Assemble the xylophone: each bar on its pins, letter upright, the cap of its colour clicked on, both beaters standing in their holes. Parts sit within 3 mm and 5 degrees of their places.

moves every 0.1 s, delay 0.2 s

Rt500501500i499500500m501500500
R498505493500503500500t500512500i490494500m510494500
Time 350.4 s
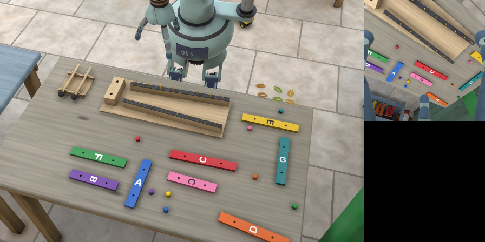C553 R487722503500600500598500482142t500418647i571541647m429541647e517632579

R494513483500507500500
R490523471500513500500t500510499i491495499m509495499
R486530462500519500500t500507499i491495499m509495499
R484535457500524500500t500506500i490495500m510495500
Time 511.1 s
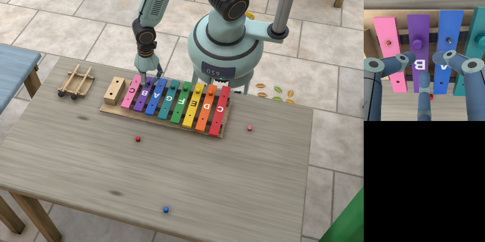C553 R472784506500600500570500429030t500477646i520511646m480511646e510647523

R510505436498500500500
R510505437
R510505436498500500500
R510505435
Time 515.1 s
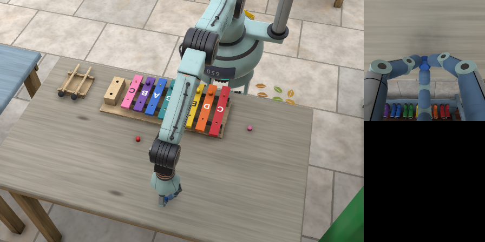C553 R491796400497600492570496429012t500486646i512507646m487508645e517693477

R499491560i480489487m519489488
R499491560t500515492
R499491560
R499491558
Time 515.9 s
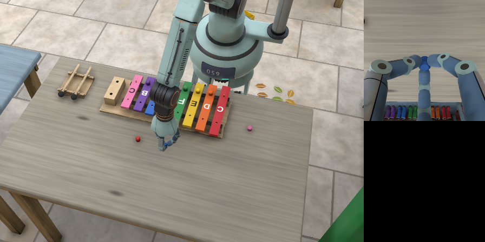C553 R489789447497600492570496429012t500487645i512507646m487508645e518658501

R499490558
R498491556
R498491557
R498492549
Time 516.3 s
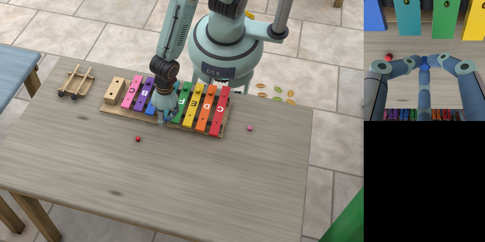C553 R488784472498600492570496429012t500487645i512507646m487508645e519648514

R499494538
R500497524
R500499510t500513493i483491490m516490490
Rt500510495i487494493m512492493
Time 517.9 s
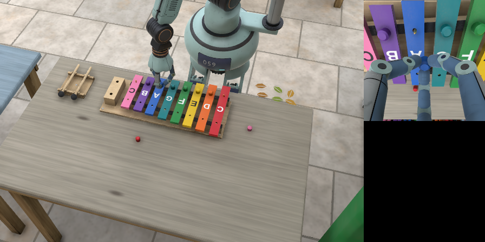C553 R483781512499600493570496429012t500487645i512507646m487507645e516643544

hold
hold
hold
hold
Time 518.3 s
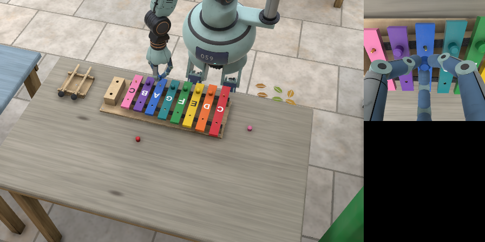C553 R482781515499600494570497429012t500487645i512507646m487507645e515643546

hold
hold
hold
hold
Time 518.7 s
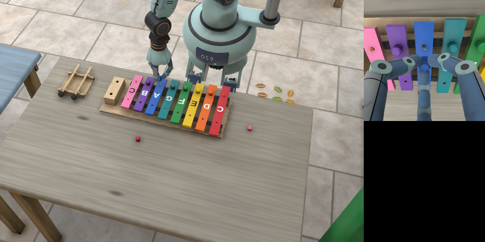C553 R482781515499600494570497429012t500487645i512507646m487507645e515643546

R501507502i489493494m512493494
R501515503t500508496i491494495m510494495
R501518503t500507497i492495496m508495496
R500517502t500506497i493496496m507495496
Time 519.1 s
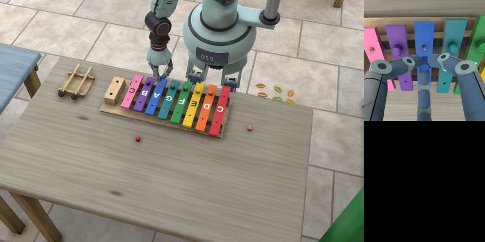C553 R483783516499600494570497429013t500487645i512507646m487508646e513644544

R500515501i493496497m506496497
R500513500t500508496i491495495m509495495
R501509500t500514493i483490490m517490490
R500505500t500521487i474485480m527484480
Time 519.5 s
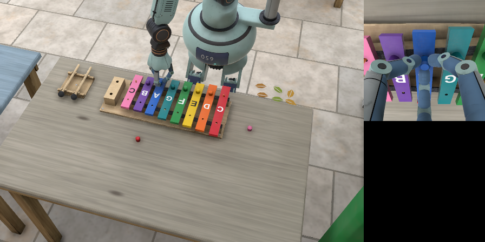C553 R482790516499600494570496429013t500487646i513507646m486508646e509648540

R500506501t500525483i469482474m532481474
R500509501t500527481i467481471m535480470
R501509500t500527481i467480470m535479469
R501509501i466480469
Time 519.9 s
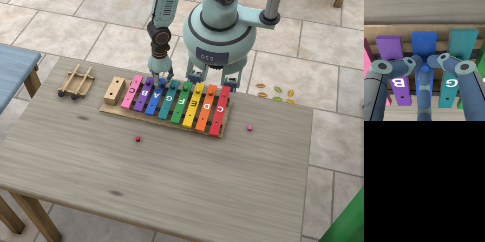C553 R482792516498600493570496429011t500489644i511507645m486508645e508649539

hold
R501507500
R501503500
R501499500
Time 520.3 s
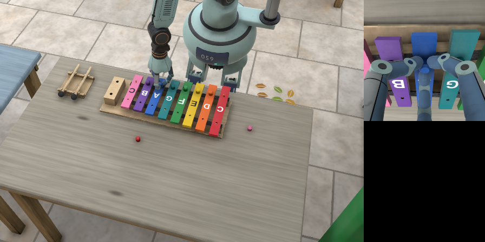C553 R482793516498600493570496429010t500489644i510507644m486508645e508649539

R500497500
R500497500
hold
hold
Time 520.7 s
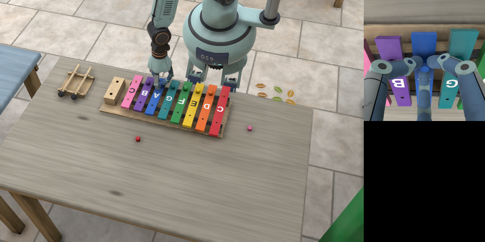C553 R482792516499600494570496429011t500489644i511507645m486508645e508649539

Rt500515492i481488487m521488487
Rt500500499i499500500m501500500
Rt500498500i501501500m498501500
Rt500496500i503502500m497502500
Rm498501499
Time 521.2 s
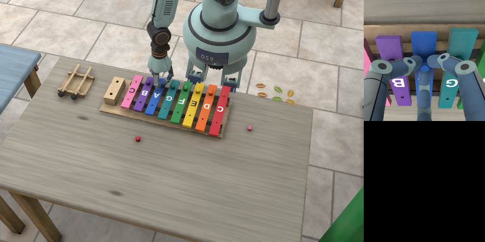C553 R483792516499600494570496429014t500487645i512508646m485509646e508649539

hold
Rt500498500i502501500
Rt500497501i503501501m499501501
R500493499t500494501i505502501m497502501
R499480496t500495501
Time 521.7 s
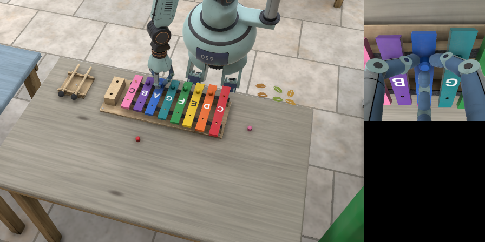C553 R483791516499600494570496429020t500483645i515509645m483510645e508648539

R494479483t500496501
R486490463501500500500i502501500
R480501447502500499500
R478506441502500499500
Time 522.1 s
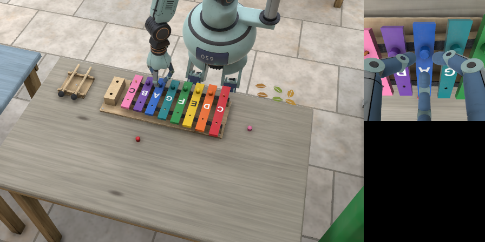C553 R481785511498600494570497429029t500477646i519511646m480512646e511647540

R480508443
R480509444501500500500
R480509444502500500500
R480510443501500499500
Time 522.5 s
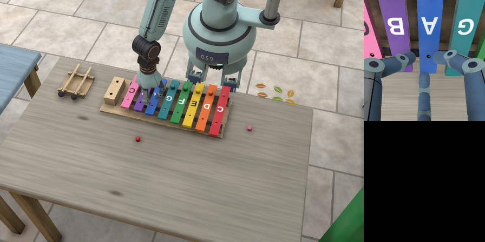C553 R472787486499600497570498429030t500477646i520512646m480512646e506658527

R482510451500500499500
R486508463500500500500
R491504478
R497501491
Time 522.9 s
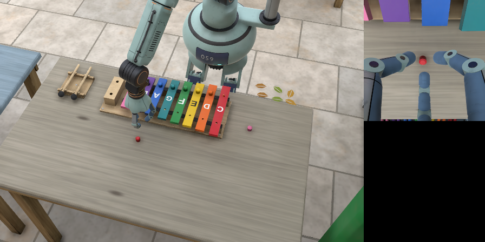C553 R464791464501600500570500429030t500477646i520512646m480512646e501673516

R500500498
hold
hold
hold
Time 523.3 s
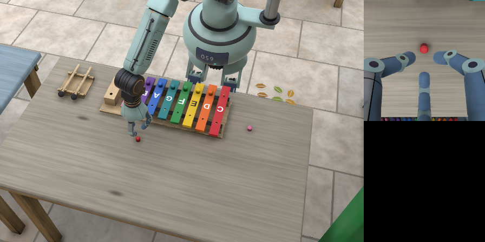C553 R463792460500600500570500429030t500477646i520512646m480512646e500674515

hold
R499500500
R499500499
hold
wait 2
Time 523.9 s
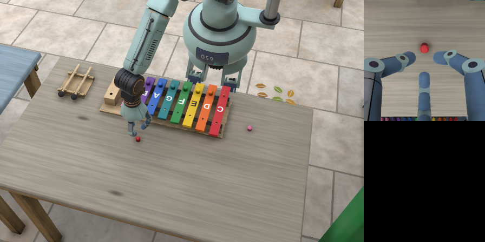C553 R462792460500600500570500429030t500477646i520512646m480512646e500674515

R500510500
R500521499
R500527499
R500527499t500504500i495497500m505497500
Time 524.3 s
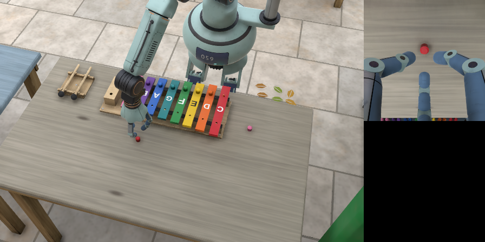C553 R463796459500600500570500429030t500477646i520512646m480512646e499677514

R500523500i492495500m508495500
R500517500t500505500i496498500m504498500
R500509500t500505500i496498500m504497500
Rt500504500i497498500m503498500
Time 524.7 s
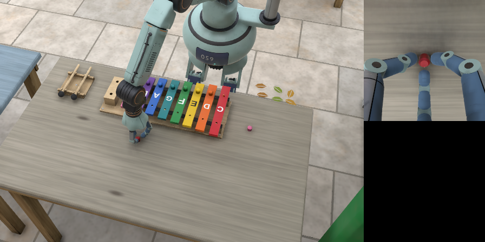C553 R462806459500600500570500429019t500481646i515508647m485508647e497683511

Rt500501500i499499500m501499500
Rt500506497i491495495m509495495
Rt500512494i484491490m517491490
Rt500516492i480489487m520489487
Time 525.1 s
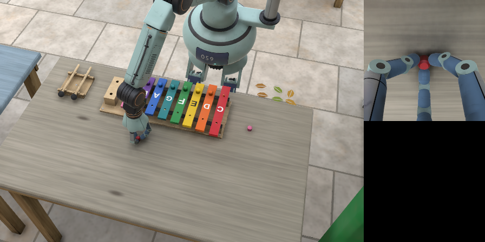C553 R462807459500600500570500429015t500484646i513507646m487507647e497684511

R500498500t500515492
R502487501m519489487
R506475503
R522470511i481489488
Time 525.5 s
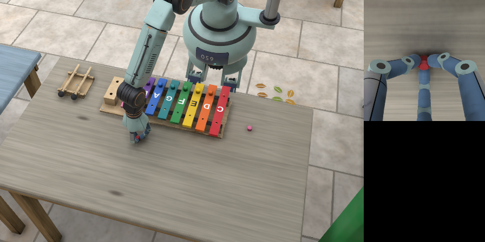C553 R463804459500600500570500429012t500485646i512507645m488507646e498682511

R538472519
R548475524
R551479525
R552484525
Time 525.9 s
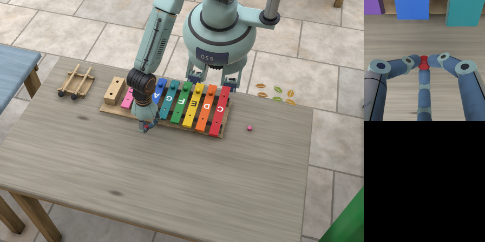C553 R477792467500600499570500429012t500485646i512507645m488507646e507666517

R552488526
R554491527
R553493526
R554493526
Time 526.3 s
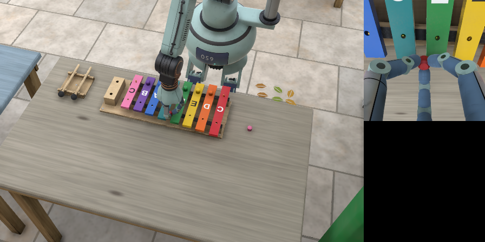C553 R499787478499600499570500429012t500485646i512507645m488507646e519654525

R554493527
R554494527
R554494527m518488488
R552494525
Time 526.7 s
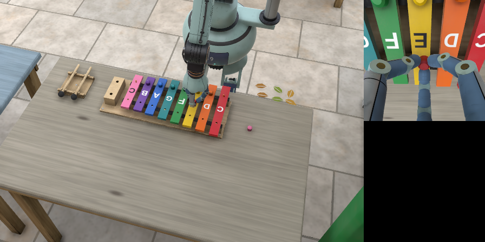C553 R522784490499600499570500429012t500485646i512507645m488507646e530646532

R550494524
R540495520
R528496514
R514499507
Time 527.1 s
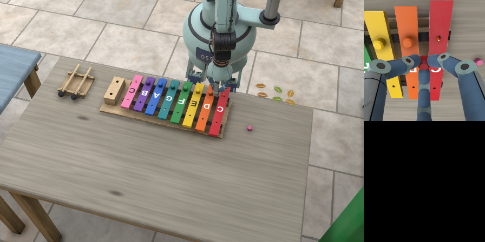C553 R543782501499600499570500429012t500485646i512507645m488507646e539641539

R505500502
hold
hold
R500508499t500513493i483490489m517489489
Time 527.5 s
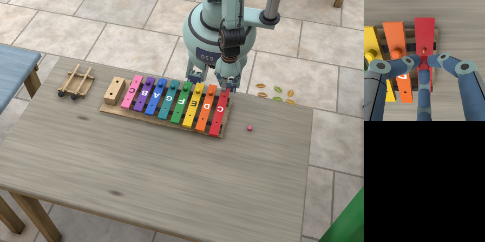C553 R546781503500600500570500429012t500485646i512507645m488507646e540641541

R500515499t500512494i485491491m515490491
R500517499t500510495i487492492m513491492
R500516499i488493493m512492493
R500515500t500509495m511492493
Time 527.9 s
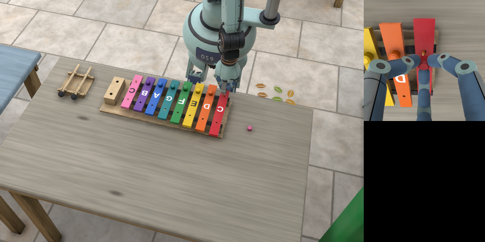C553 R546787502500600500570500429012t500485646i512507645m488506646e540644535

R500513500t500512493i485491491m515490490
R500508500t500522487i474485481m526484480
R500505500t500529480i466480470m534480469
R500506501t500529480i466480469m534480469
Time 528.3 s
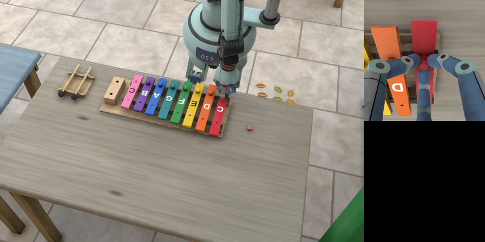C553 R546791502500600500570500429012t500485645i512506645m488506645e541647530

R500509501t500529480
R500510500
R500510500t500528481i467480469m535481469
hold
